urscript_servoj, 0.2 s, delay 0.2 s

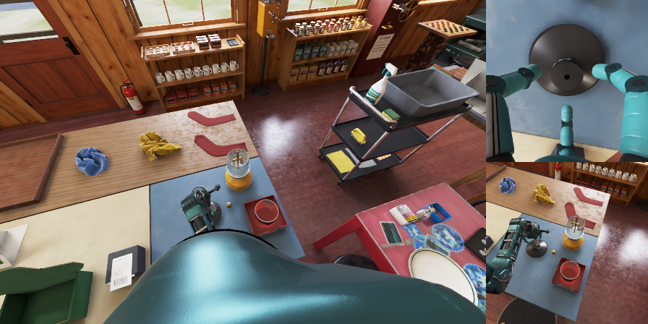R joints -13 2 95 -18 -60 -152, 452 59 884, 0 0 -100, -98 19 0, 77, tips 0 -47 152, 41 23 153, -41 23 152. Torso joints 825. Camera 99 -22 1710, 55 -18 -81, -31 -95 0
servoj([-0.2354, 0.0348, 1.6521, -0.3114, -1.0558, -2.6480])
rq_move(122)
set_thumb([0.000, -0.047, 0.152])
set_index([0.041, 0.023, 0.153])
set_middle([-0.041, 0.023, 0.152])
set_torso([0.825])

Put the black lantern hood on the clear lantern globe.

servoj([-0.2356, 0.0354, 1.6284, -0.3157, -1.0335, -2.6386])
rq_move(134)
set_thumb([0.000, -0.042, 0.152])
set_index([0.037, 0.020, 0.153])
set_middle([-0.037, 0.021, 0.152])
